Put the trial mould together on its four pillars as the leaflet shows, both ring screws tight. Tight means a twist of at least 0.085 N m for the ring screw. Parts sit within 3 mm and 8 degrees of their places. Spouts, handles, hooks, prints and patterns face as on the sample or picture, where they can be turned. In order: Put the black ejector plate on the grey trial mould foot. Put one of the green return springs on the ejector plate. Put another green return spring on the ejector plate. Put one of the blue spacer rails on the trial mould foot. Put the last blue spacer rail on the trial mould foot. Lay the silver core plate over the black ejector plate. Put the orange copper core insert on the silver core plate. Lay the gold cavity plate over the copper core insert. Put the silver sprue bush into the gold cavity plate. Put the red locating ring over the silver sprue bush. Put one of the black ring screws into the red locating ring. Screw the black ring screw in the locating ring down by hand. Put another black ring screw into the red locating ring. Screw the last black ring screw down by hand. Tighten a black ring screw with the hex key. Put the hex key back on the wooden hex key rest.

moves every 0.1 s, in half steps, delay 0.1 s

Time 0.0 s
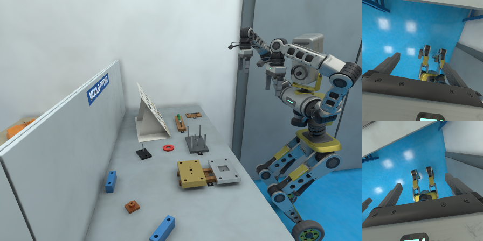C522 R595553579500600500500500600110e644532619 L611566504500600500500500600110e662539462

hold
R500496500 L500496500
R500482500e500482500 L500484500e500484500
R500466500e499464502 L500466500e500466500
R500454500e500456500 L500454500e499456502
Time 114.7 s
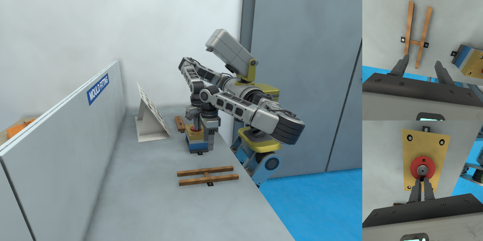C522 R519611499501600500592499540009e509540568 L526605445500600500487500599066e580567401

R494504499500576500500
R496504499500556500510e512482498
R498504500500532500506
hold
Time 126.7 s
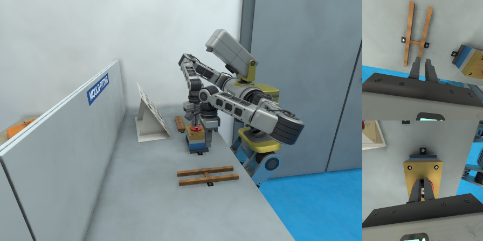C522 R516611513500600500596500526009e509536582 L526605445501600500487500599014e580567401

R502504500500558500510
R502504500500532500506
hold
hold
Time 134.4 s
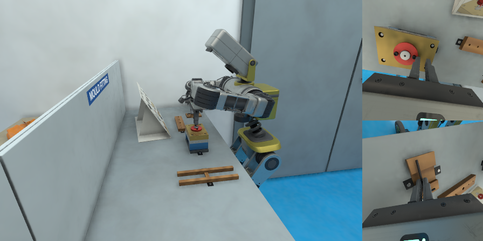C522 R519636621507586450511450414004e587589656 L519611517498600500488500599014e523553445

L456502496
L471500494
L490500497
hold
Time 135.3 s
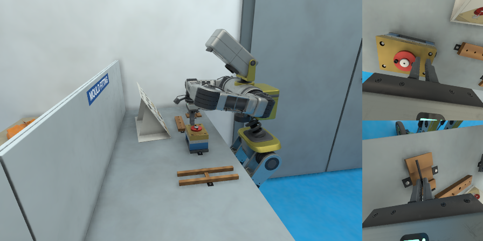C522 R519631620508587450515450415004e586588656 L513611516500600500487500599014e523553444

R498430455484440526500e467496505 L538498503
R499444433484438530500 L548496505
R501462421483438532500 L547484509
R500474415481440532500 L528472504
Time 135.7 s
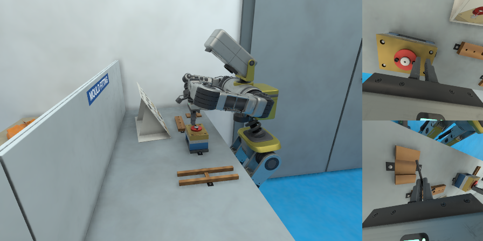C522 R518618611513583446557449436004e579587657 L516611517497600501488499599012e524552444

R492482410480440529500 L506470471
R492484410477442531500 L504476432
R494484410477442533500 L508486402
R494484412477444535500 L509494392e568512405
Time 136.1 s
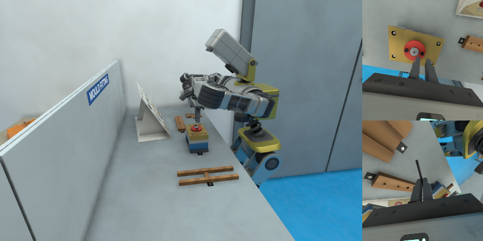C522 R517613592520579442589460477004e569581659 L520605510500600500487500599014e528551438

R492484412475444535500 L509500390e578516408
R494482412473446535500 L509500390498500500540e585522413
R494482412473446535500 L508500388498500500540
R492484412471448536500 L508500388498500500529
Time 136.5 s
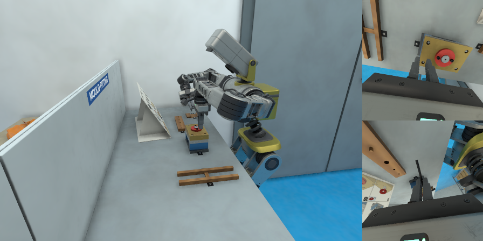C522 R516609573526574438596485522004e554570657 L522605486500600500487500599031e544555418

R492484412468448538500 L509500390
R492482412468450538500 L509500390
R492482412468452540500 L509500394
R492482412468452540500 L507500404
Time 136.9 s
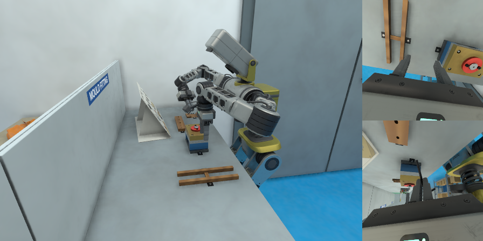C522 R515605554532568434579519558004e538562649 L524605462499600500487500599060e566563404

R492482412466452540500 L504500428
R492482412466454542500e435496444 L502500454
R492482412464456541500e439502443 L501500478
R494482412464456541500e440512437
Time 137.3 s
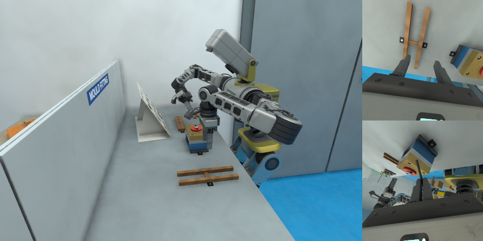C522 R513602535537562431544554572004e523560638 L525605446500600500487500599060e579567401

R492482414462458543500e446518438
R492484414462458543500
R494482414462460543500
R494484414464466539500
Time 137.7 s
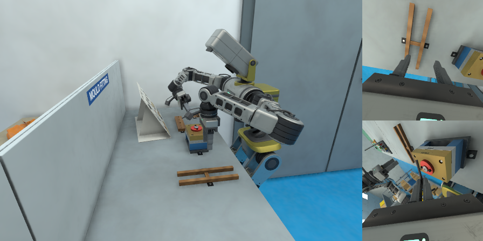C522 R512598515542554427500580560004e511563624 L525605445500600499487500599060e579567401

R492496414479480523500
R493510420493494509500e472506429
R497520451e484500453
R498524484
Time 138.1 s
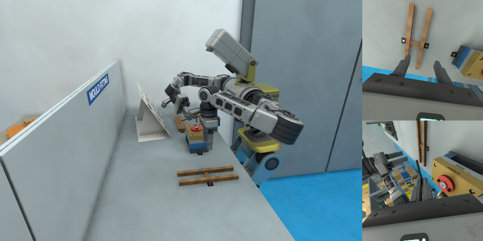C522 R510597497545550426475587543004e503568608 L525605445500600499487500599060e579567401

R498520500
R500512502
R500506500
hold
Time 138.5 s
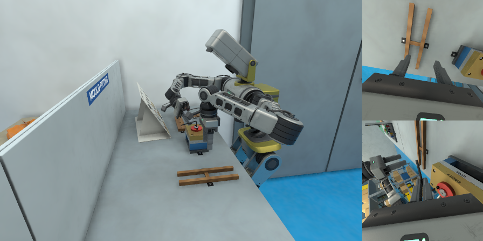C522 R510601495544550426475587543004e502569606 L525605445500600500487500599060e579567401

R500502500
hold
hold
hold
R506504499498486500500
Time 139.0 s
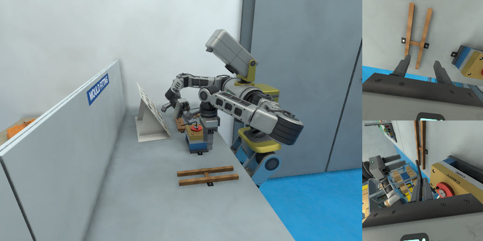C522 R510601495544550426475586544004e502570606 L525605445500600500487500599060e579567401

R510508497496474499500
R506508497498482500500
R502504498
R502504500
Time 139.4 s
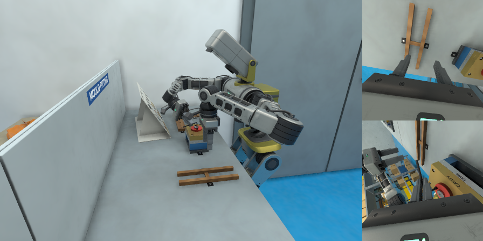C522 R512603494553549431470587539004e501573602 L525605445500600500487500599060e579567401

R500506500500504500500
R498506502500508500500
R497506504500508500500
R497504504500510500500
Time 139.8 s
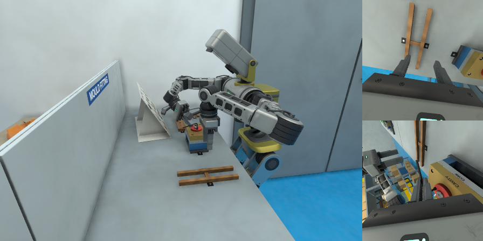C522 R511604494550549429472587540004e501573603 L525605445500600500487500599060e579567401

R497504504500514500500
R495504505502522502500
R495504509502530502500
R494504511502532502500e514462532
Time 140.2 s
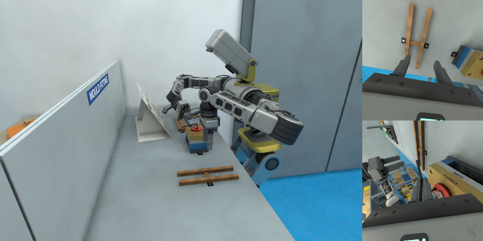C522 R511604495540549422477587544004e502572607 L525605445500600500487500599060e579567401

R494504511502532500500e514452526
R494504511502532500500e515446520
R496504512502530500500e516440514
R496504512502528500500e516428498
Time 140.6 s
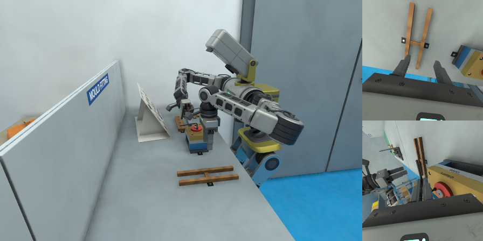C522 R510604497520549415488587547004e505563614 L525605445500600500487500599060e579567401

R499504510502526498500
R499504510502524498500
R501504510502522498500
R501502508502520498500
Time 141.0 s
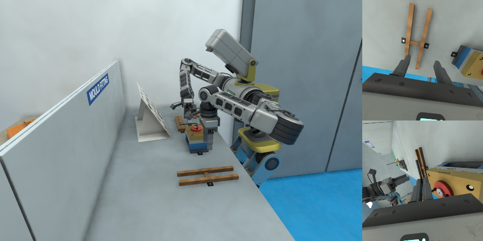C522 R509604499503548413498588548004e509546612 L525605445500600500487500599060e579567401

R501504508502518498500
R501504508502516498500
R501504508502512498500
hold
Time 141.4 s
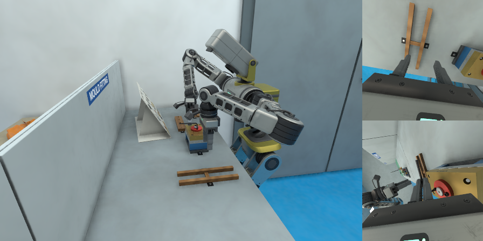C522 R509604500492548413504588548004e515531604 L525605445500600500487500599060e579567401

R501504504502504498500
R501504504502502498500
hold
hold
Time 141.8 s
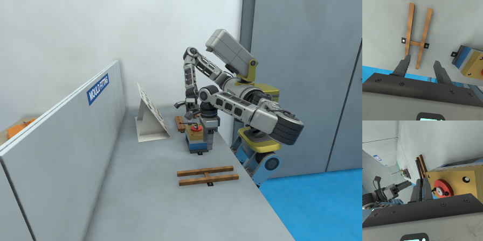C522 R509604500491548413504587548004e516529601 L525605445500600500487500599060e579567401

R500502500502496500500
R501500496502492502500
R500498498500492502500
R500494498500492502500
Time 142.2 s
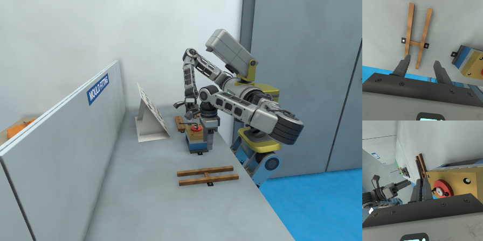C522 R509604500494549413502587549004e515530603 L525605445500600500487500599060e579567401

R502486500502486500500
R504480503502478498500
R500486512502472500500e474618573
R495494522502466500500e479628562
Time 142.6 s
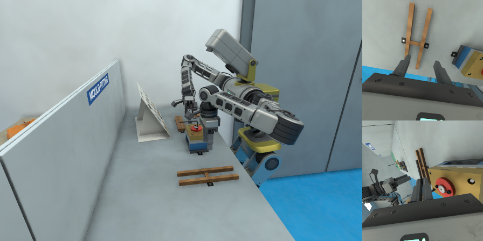C522 R510601500505550414496587550004e512540611 L525605445500600500487500599060e579567401

R496500526500462500500e487614539
R499502522498464500500e491588519
R502506516496472499500e495568509
R501506510496482497500e496538499
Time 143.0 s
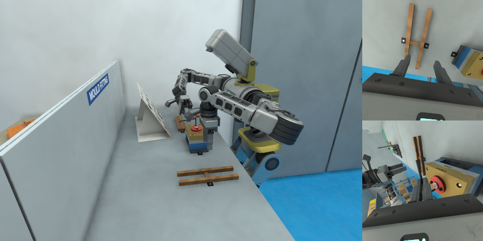C522 R509601505527550417483587547004e509564621 L525605445500600500487500599060e579567401

R501504506498490498500e498514498
R502502502500494500500 Le502496500
hold
hold
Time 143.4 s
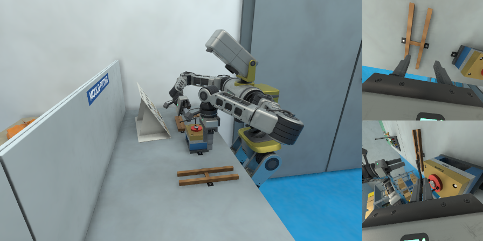C522 R509601506533548419480588544004e508569621 L525605445500600500487500599060e579567401

hold
hold
hold
R500504498500494502500
R503506496499488504500
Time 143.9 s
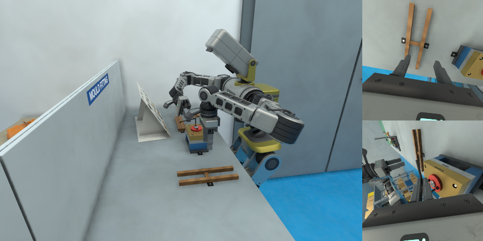C522 R509602506533549419480587544004e508569621 L525605445500600500487500599060e580567401

R502506498500490502500
R500504500
R498504500500502500500
R500504500500504500500
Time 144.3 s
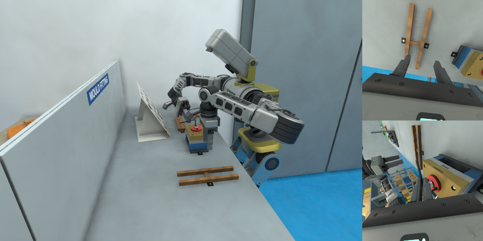C522 R509603506537549421476587543004e507571619 L525605445500600500487500599060e580567401

R500506502500506500500
R497506504500510500500
R497504504500512502500
R497504506500514502500
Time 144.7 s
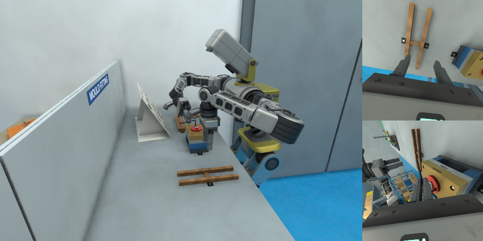C522 R509604506532549419479587544004e508571620 L525605445500600500487500599060e580567401

R495504507502522500500
R495506509502530500500
R494504511502534502500
R496504512502534500500
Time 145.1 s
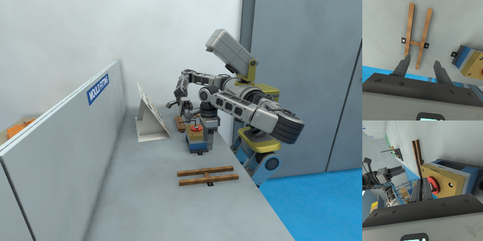C522 R508604508517549414487587547004e511566624 L525605445500600500487500599060e580567401

R499504510500532500500
R501504510500528498500
R503504510502526498500e531360436
R502504512504526499500
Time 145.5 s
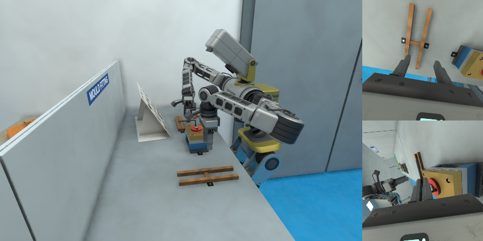C522 R508604509497547412498588547004e515546622 L525605445500600499487500599060e580567401

R500504512504524499500
R501504510502520498500
R501504508502518498500e516468470
R501504508502514498500e508484487
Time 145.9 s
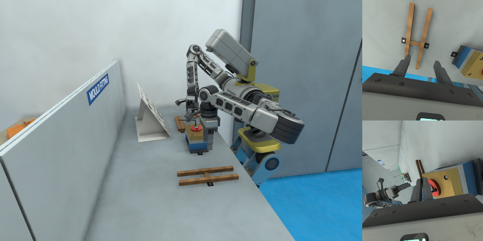C522 R507604511482548414505588548004e521525608 L525605445500600500487500599060e580567401

hold
hold
hold
R502504500504496499500
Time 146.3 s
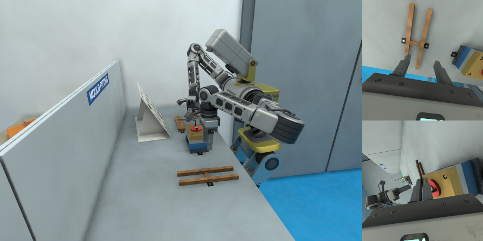C522 R507604512478548415507588548004e522524606 L525605445500600500487500599060e580567401

R501502496504492499500
R501500496504492499500
R500496498502494500500
R502480498
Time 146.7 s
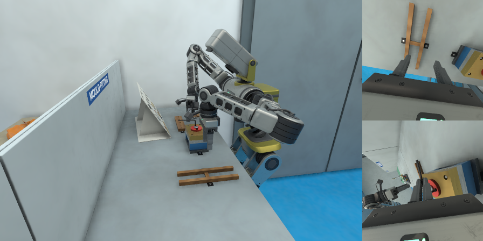C522 R507604511483550415505586550004e522525608 L525605445500600500487500599060e580567401

R501466504498500498500
R503460523498508486500
R504466547498516469500
R500480573496526455500
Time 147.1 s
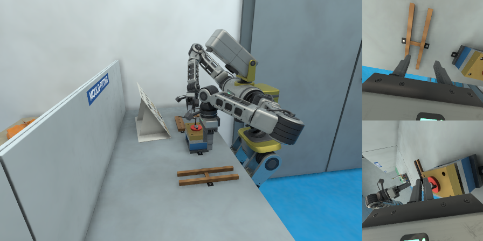C522 R508599514484553416512585551000e525524613 L525605445500600500487500599060e580567401

R508510584500530445500
R507512551501520464500
hold
R500502498500500498500
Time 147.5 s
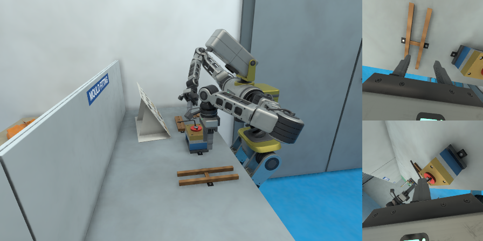C522 R509599527486556419543577546000e534531631 L525605445500600500487500599060e580567401

hold
hold
R496504485497492506516
R492510469497482510500
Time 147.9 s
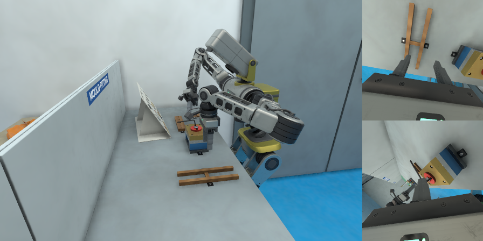C522 R509599526487556418543578547000e533531631 L525605445500600500487500599060e580567401

R488516458496474514500
R488516456494472515500
R491512464494478513500
R493508475495484509500
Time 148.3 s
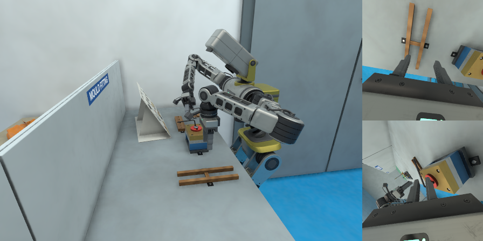C522 R507602517497552415526583550016e522542629 L525605445500600499487500599060e580567401

R496504483497490506500
R497504492499494504500
hold
hold
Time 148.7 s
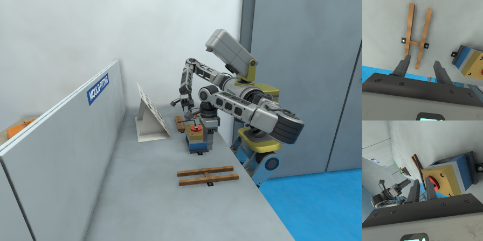C522 R506603514501551414518584550016e518548627 L525605445500600500487500599060e580567401

R500500500
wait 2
R499504492504498503500
R500506486507496505500
R500508484
R502508488
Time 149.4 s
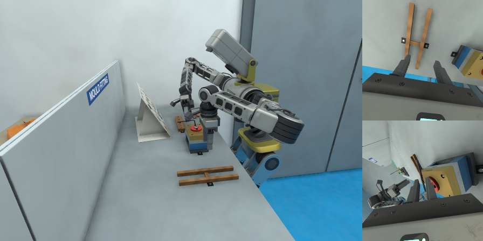C522 R506604513501553415516583553016e517546624 L525605445500600500487500599060e580567401

R501506494
R500502498502500500500
hold
hold
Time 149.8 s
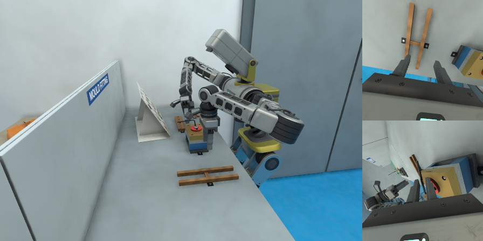C522 R506605511501554416516583554016e516544622 L525605445500600500487500599060e580567401

R500500500
R500500498500500500484
hold
R500500500
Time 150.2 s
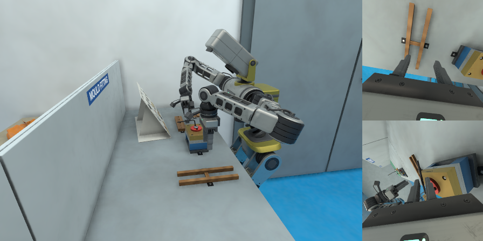C522 R506605511501555416515583554005e516544621 L525605445500600500487500599060e580567401

hold
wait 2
R500498502497500508500
R502496502494500513500
R504494501496498518500
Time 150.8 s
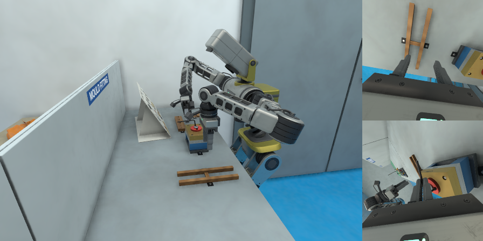C522 R506605511500554416514584553004e516543621 L525605445500600500487500599060e580567401

R504494501500498516500
R502494500502500512500
R502492500501500508500
R500490500
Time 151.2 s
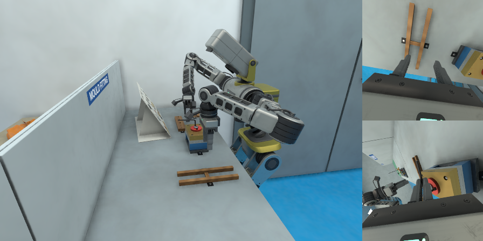C522 R507604511495552415504585552004e518537619 L525605445500600500487500599060e580567401

R500490502
R500490500
R500490500
R500494500
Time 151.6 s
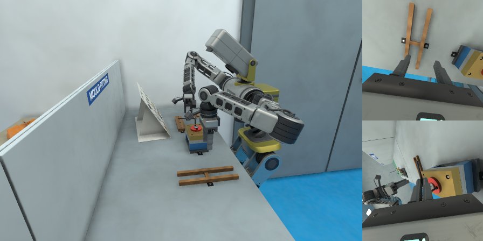C522 R507601511494552415503585552004e519536619 L525605445500600500487500599060e580567401

R500498500
hold
hold
hold
R500482500
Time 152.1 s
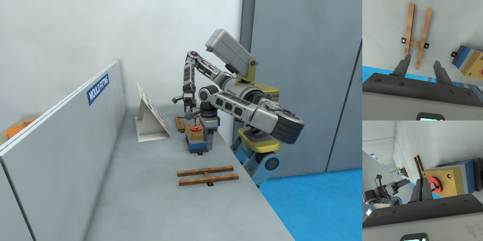C522 R507601511494552415503586552004e519536620 L525605445500600500487500599060e580567401

R501466504500502498500
R503468525502508486500
R505480547504516472500
R506498572506526458500
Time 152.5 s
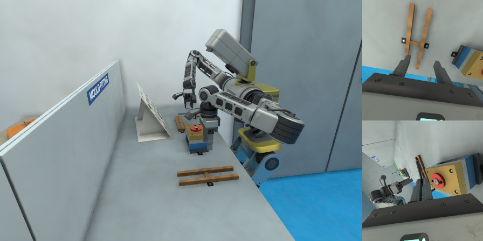C522 R507595515494553416511584552004e523535623 L525605445500600500487500599060e580567401

R508514586508532447500
R509522592508536441500
R511524594508540441500e567544572
R511524594508542443500e570568574
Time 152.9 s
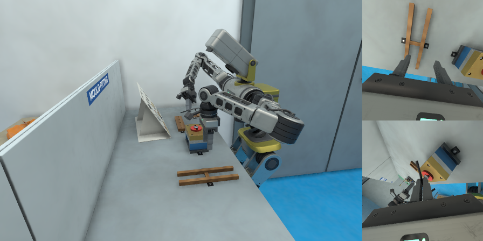C522 R509598533496559420555569548004e535540639 L525605445500600500487500599060e580567401

R511524594510542443500e571594573
R509524594512542445500e568616560
R509524594512544445500e570624546
R509526596512546445500
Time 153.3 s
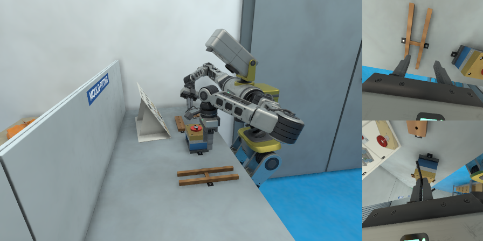C522 R512602554498566425589535528004e550559654 L525605445500600500487500599060e580566401

R509526596511546447500e567600513
R509524596513546447500e566570507
R508524598513548447500e564546503
R508522598513550449500
